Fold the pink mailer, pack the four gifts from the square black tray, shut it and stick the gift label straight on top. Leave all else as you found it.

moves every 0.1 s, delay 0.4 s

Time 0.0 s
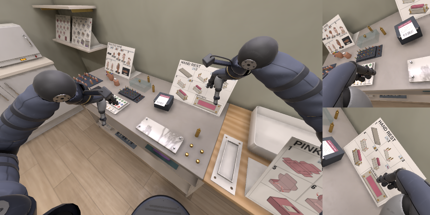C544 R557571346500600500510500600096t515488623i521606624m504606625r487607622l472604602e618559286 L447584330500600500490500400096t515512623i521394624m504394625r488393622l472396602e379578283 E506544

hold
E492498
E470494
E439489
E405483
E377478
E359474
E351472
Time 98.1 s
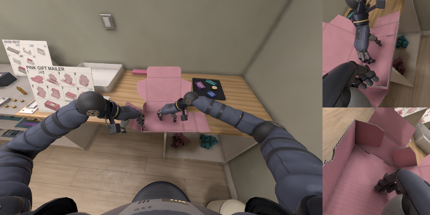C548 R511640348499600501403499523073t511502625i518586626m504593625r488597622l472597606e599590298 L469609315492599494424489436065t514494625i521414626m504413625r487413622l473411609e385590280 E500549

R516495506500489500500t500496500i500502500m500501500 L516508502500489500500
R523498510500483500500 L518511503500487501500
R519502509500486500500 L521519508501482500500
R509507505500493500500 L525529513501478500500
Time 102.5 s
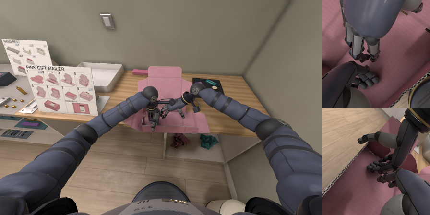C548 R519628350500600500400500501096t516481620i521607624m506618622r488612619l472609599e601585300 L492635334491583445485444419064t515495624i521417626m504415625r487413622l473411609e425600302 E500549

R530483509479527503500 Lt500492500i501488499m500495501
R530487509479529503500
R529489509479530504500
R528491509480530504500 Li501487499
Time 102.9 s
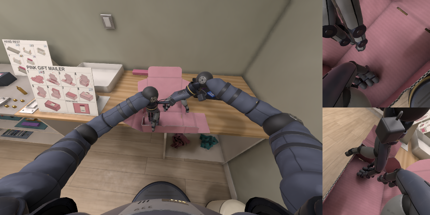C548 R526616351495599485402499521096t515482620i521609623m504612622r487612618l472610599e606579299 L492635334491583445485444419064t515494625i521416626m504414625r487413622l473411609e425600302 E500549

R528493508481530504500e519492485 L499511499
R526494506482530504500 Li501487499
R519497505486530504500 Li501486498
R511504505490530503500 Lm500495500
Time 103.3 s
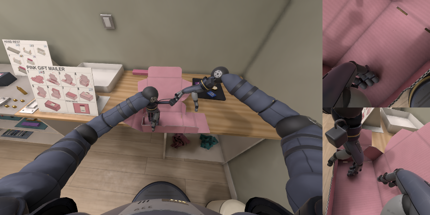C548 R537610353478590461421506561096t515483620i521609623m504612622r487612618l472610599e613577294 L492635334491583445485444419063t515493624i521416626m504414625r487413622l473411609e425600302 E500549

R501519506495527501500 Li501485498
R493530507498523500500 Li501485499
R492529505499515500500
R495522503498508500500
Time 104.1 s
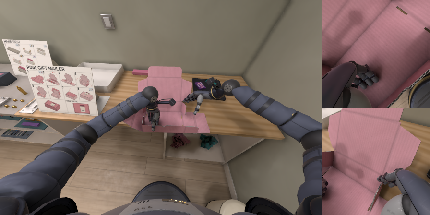C548 R542618356446578469476521595096t515483620i521609623m504612622r487612618l472610599e622577283 L492635334490583444485444419063t515492624i521415625m504413625r487413622l473411609e425600302 E500549

R498502482497504500500i500505497 Li501483499m499495502
R497503482497505500500i500506496e509492490
R497505483498505500500i499505496m501499501e509493489
R497507485500506500500i499506495e507498489 Lt500496501i502482498m500495501
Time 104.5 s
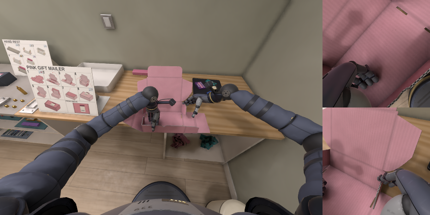C548 R541620352444577471481523596096t515483620i521610622m504612622r487612618l472610599e624577280 L492635334491583444485444419063t515492624i521415625m504413625r487413622l473411609e425600302 E500549

R496509488501507499500i499507494m501498501
R496509492502508499500i499506494m501497501
R495510495505509499500i498504496m501496501 Li502481498
R495512496508510499500i496502499 Lt500495500
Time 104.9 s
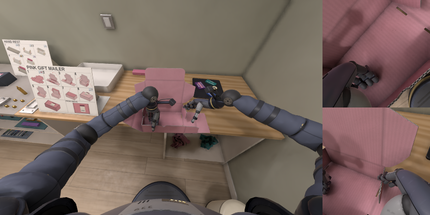C548 R540621344441577474489524596096t515482620i522614621m503614622r487612618l472610599e628575276 L492635334491583445485444419063t515492624i521415626m504413626r487413622l473411609e425600302 E500549

R494514497512511498500i495500501m502495502 Lt500497500i501496500m500499500r500506500l500507500
R494515499514512498500i494498502m502494502 Lt500493500i500502500m500502500
R495515501511509499500 Lt501488499i500506499m500504499
R497515501505505499500i493498501m503496501 Lt500489500i500504500
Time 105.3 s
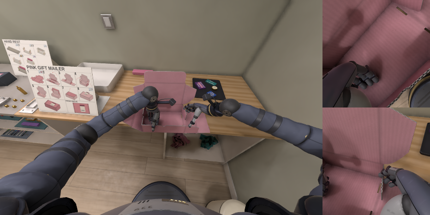C548 R538624341440579489502515599096t515482620i525616617m503614622r487612618l472610599e629577272 L492634334491583445485444419064t515493625i521415626m504413626r487413622l473411609e425600302 E500549

R500516502i492499501 Lt500492500i501500500m500499500
R501517503i492498501 Lt500496500i500497500
R501515503 Lt500498500i500496500m500496501
R501512502496501500500i490498501 Lt500498500i500495500
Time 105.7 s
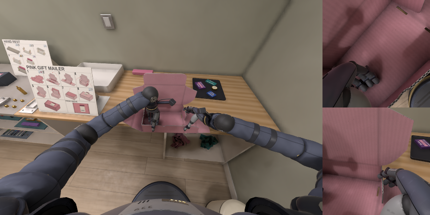C548 R535628341442580511514497599096t515482620i525614619m503611623r487612618l472610599e628584268 L492635334490582444485443419058t515492624i521421625m504418624r487419622l473418609e425600302 E500549

Ri490498501 Lt500499500
Ri489497501m504495502 Li500494500
Ri488496500
Rm505494502 Lt500499501
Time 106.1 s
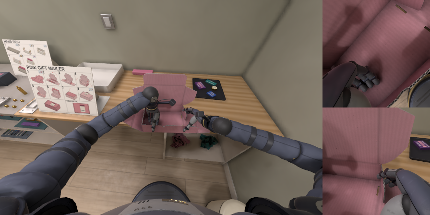C548 R535630341442581513515495599096t515482620i526613620m503613622r488612618l472610599e627585268 L492635334490582443485442420059t515494624i521421625m504419624r487419622l473418609e425600302 E500549

Ri487497500m505493502
Rm506492502
Ri487497500
Ri487498499m507491502
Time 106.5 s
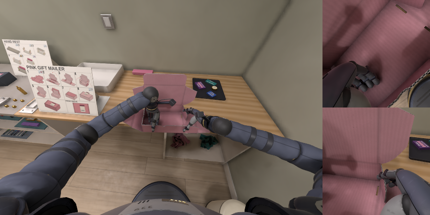C548 R536630341442581513516495599096t515482620i524611621m502614622r488612618l472610599e627585267 L492635334490582443485442420060t515496624i521421625m504419624r487419622l473418609e426600302 E500549

Rt499501500i487498499
Ri487500498m508490503
Rm509489503
Ri487501498m509488503
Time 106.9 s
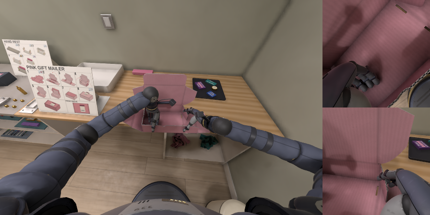C548 R536630341443581514516495599096t516482620i522609622m501615621r488612618l472610599e627585268 L492635334490582443485442420062t515497624i521421625m504419624r487419622l473418609e426600302 E500549

R499509501m509487504
Rt500503501i495502499m505495502r500496503l500496503 L499506500
Rt500507502i498500500m503496501 L499493500e496489506
Ri499500500 L499477501t500498500m500495501e492474514
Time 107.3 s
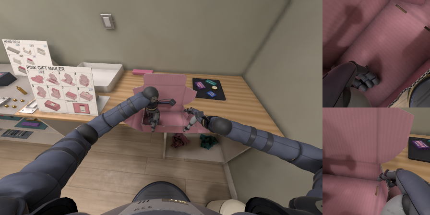C548 R536630341443581514516495599096t515482620i522609622m501615621r488612618l472610599e627585268 L492635334490582443485442420062t515497624i521421625m504419624r487419622l473418609e425600302 E500549

Ri498499500 L499461502t500498500i500496501r500494500l500493500e490462519
Rr500499500 L500454501i500498500m500499500e490455520
L499456501500501500500e490455517
Rt500504502 L498460502501503499500t500499500e492462512
L491463503506511497500
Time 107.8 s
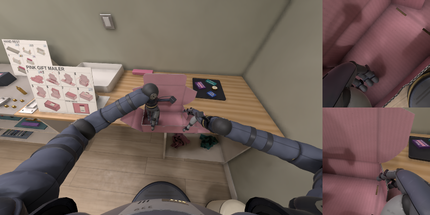C549 R535631340442581513516496599096t516486621i524608622m502616620r488608621l472606601e627585267 L492626333490581443485442420065t515494625i521415625m504414625r487418622l472416609e423591306 E500549

L483465504512519495500
Rt499504501 L476470505516524492500
Rt499503500i497500500 L472475506518527491500
Rt499501500i497501500m501496502 L469481507518528490500
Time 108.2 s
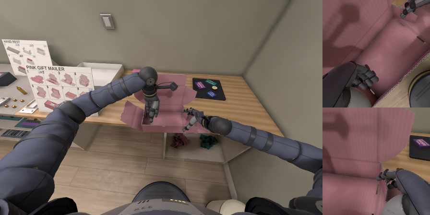C549 R535631340442581512515496599096t516486622i524608622m503616620r488607621l472605601e627585267 L490608333487584447479445419064t515493625i521414625m504414625r487413622l472411609e418575311 E500549

Rt500499500 L467487508516528489500
Rt499500500 L464496510514528487500
Rt499500500 L461502512513528485500
Rt500500499i496501499 L459506514513528484500
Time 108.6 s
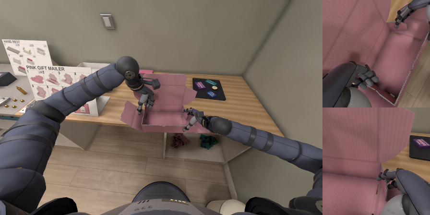C548 R535631340442581512515496599096t515487622i524609622m503616620r488607621l472605601e627585267 L479597337484596477442472424064t515493625i521414625m504414625r487413622l472411609e401571304 E500549

Rt500499499 L458508515513528484500
Rt500498499 L458510516512528484500
Rt499501501i497500500 L457512518512528483500
Rt499505502i497499501m502495502 L457516518512526483500
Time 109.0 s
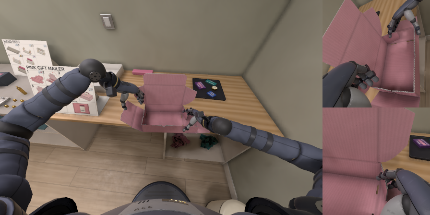C548 R535631341442581512515496599096t515486621i525610622m502616621r488607621l472605601e627585267 L463597342500600501412501452064t515493625i521414625m504414625r487413622l473411609e383575285 E500549

L458519516511524483500
Rt500505502i496498501m502494502l500499501 L467522511508517487500
Rt500504501r500499500 L477525507504509491500
Rt500502501i496499500 L485532503501504494500
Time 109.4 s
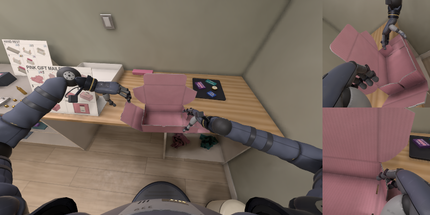C549 R535631341442581512516496599096t515485621i525609622m502616621r488607621l472605601e627585267 L446601349528595514405530492064t515493625i521414625m504414625r487413622l473411609e377580274 E500549

Rt500501500i496501499m502495501 L488538501500502495500
L491538501500501496500e506512499
Rt499500500 L493534502499500498500e505508500
Rt500499500m502495502 L496521501499500499500
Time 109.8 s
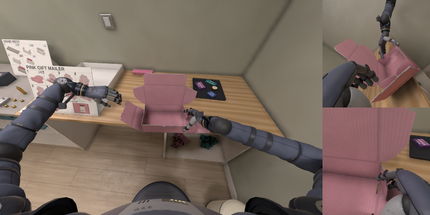C549 R535631340442581512516497599096t515487622i525608623m502616621r488607621l472604602e627585267 L435609352545588515411544509064t515493625i521414625m504414625r487413622l472411609e380586275 E500549

Rt499500500
L500501501
Ri497502499 L500501501
Rt499500500
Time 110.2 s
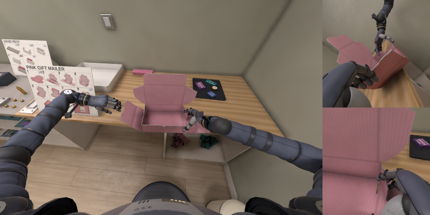C549 R535631340442581512516497599096t515485621i524608623m502617620r488606621l472604602e627585267 L432625352550585514414549510064t515493625i521414625m504414625r487413622l473411609e383591274 E500549

hold
hold
L500501500
hold
L500500500
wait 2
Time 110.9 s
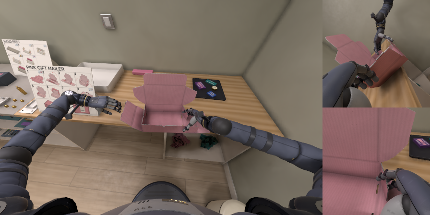C549 R535631340442581512516497599096t516485621i524608622m502617620r488606621l472604602e627585267 L432625352550585514413549510064t515493625i521414625m504414625r487413622l473411609e383591274 E500549

L510508504500502497500
L520514507500503493500
L527512508499503490500
L528505506499503488500
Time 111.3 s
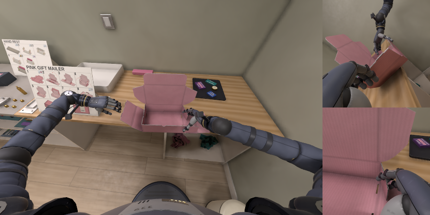C549 R535631340442581512516497599096t516485621i524608622m502617620r488606621l472604602e627585267 L432625352550585514413549510064t515493625i521414625m504414625r487413622l472411609e382591274 E500549

L528496503500503485500
L528489501500503483500
L532489500499503483500
L536493500499503485500e519513506
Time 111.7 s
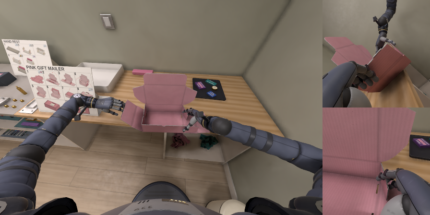C549 R535631340442581512516497599096t515485621i524608622m502617620r488606621l472604602e627585267 L442628354562578511422561514064t515493625i521414625m504414625r487413622l472411609e390597279 E500549

L537496500499502489500m500499500e516511504
L534495500500501493500
L530494500500500498500
L525494500500500502500
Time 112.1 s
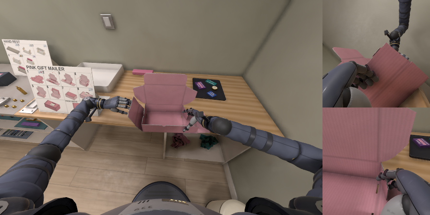C549 R535631340442581512516497599096t515485621i524608622m502617620r488606621l472604602e627585267 L456623354579561508439578516064t515493625i521414625m504414625r487413622l472411609e398604281 E500549

L523496499500499504500i500498500
L523497500500499504500
L521499500500499505500i500496501
L519501500500499507500
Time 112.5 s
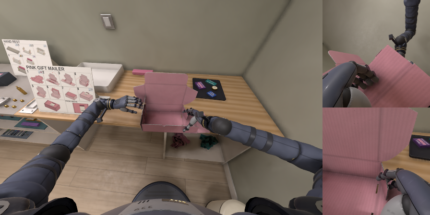C549 R536631340442581512516497599096t515485621i524608622m502617620r488606621l472604602e627585267 L469621353582557507443580517064t515493625i521416625m504413625r487413622l473411609e402606282 E500549

L515504500501498509500
L511507500501498510500e493494501
L507509500501498511500
L506510499500497513500t500497500
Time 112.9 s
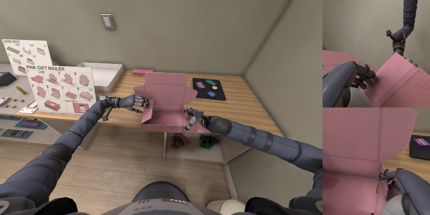C549 R536631340442581512516497599096t515485621i525608622m502617620r488606621l472604602e627585267 L478620353577563508437576516065t515493625i521412626m504413625r487413622l472411609e403607282 E500549

L505510499500497514500t500497500
L504509500500498514500t501496500i501502499
L502507501500499509500
L501504501
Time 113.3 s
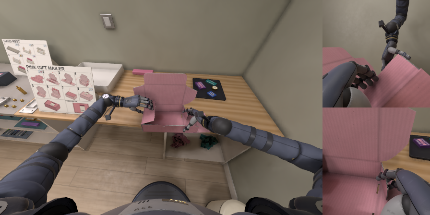C549 R536631341442581512516497599096t515485621i525609622m502618620r488606621l472604602e628585267 L480623352565575511424564514068t514495624i521411626m504413625r487413622l473411609e400603283 E500549

Li500503500
Lt501497500i500504500
L500503500501500500500t501498500i500507500m500504500r500504500l500504500
L501505500503499503500t501499500m500505500l500505500
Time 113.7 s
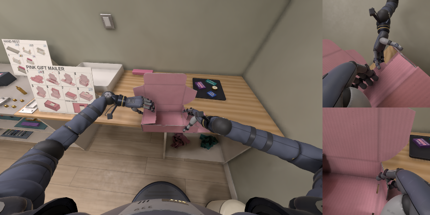C549 R535631341442581512516497599096t515485621i525609622m502618620r488606621l472604602e627585267 L481625352555583512416553513066t514494624i521411625m504413625r487413622l473411609e398601284 E500549

L502507500506498507500m500505500r500505500l500505500
L502509499509498509500i500507500m500505500r500505500l500504500
L501510499510497510500i500502500m500505500r500505500l500505500
L501511500510497511500m500505500r500505500l500505500
L500510500510497510500m500505500r500506500l500504500
